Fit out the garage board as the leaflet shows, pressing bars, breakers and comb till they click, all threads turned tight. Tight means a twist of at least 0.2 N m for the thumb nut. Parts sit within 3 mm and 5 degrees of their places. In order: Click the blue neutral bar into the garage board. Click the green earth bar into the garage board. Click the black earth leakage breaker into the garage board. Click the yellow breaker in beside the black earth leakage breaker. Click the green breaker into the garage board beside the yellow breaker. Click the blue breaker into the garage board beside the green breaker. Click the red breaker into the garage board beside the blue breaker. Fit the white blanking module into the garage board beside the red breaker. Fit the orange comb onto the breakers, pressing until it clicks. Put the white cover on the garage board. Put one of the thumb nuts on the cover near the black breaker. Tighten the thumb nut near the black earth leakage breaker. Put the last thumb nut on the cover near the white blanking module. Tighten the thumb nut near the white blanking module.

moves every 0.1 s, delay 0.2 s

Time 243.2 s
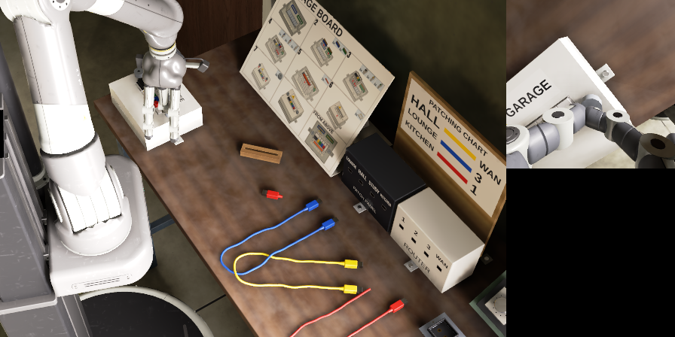C552 R450852576500600500486500401000t500485673i530595677m500501673r470595676e409717514

hold
R500499500500479500500m500454461
R500500500500456500500
R500500500500449500500t500531482i500495502m500459468r500494502
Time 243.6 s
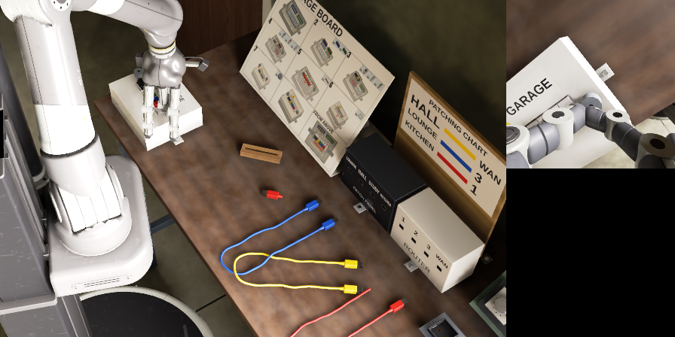C552 R450851576500600500486500401000t500485673i530595677m500501673r470595676e409716514

R500500500500449500500t500525486i500492503m500465475r500491504
R500500500500449500500t500520489i500491504m500472481r500491503
R500501500500449500500t500514493i500491503m500479487r500491503
R500501499500450500500t500509496i500492503m500487493r500492503
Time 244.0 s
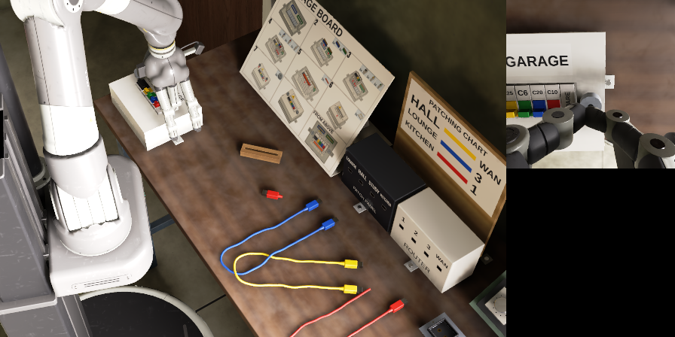C552 R450851576500600500555500417000t500485673i530591678m500501673r470591678e415715512

R500500499500450500500t500503498i500494502m500495497r500492502
R500500500500450500500t500497500i500494501m500504502r500493502
R500500500500449500500t500494501i500504498m500509504r500505498
R500500500500449501500i500516494r500518494e506499499
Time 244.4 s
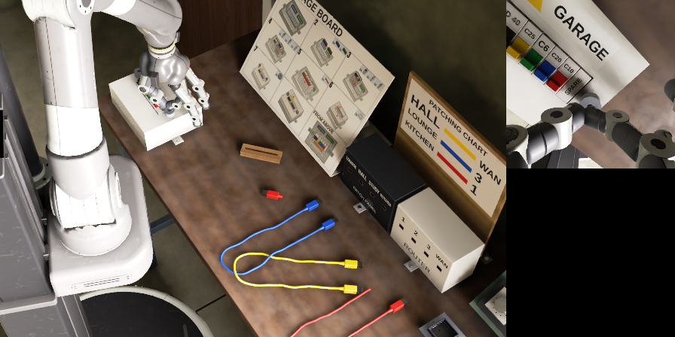C552 R450851576500600500598500481000t500483673i530582682m500501673r470581682e420714510

R500500500500449501500t500504499i500524490m500495498r500525490
R500501500500450500500t500522490i500521491m500469480r500521490
R500500500500450500500t500536480i500510495m500451460r500511495
R500500499500449500500t500534478i500500499m500456460r500501500
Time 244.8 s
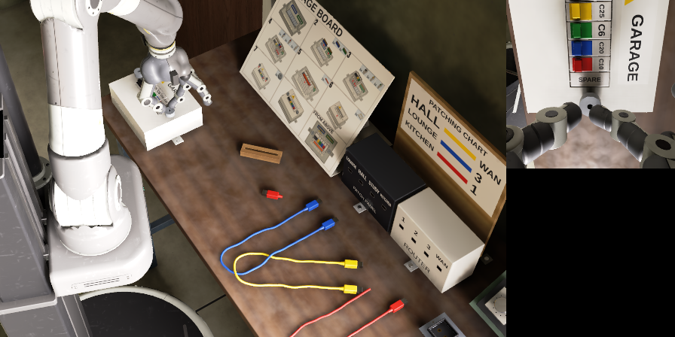C552 R450851576500600500588500548006t500479674i530589679m500509677r470589679e424713510

R500500499500449500500t500528483i500491504m500462468r500491504
R500500500500450500500t500522487m500468475r500491504
R500500500500450500500t500516491i500491504m500475482r500491504
R500500500500449500500t500511494i500491504m500482488r500491504
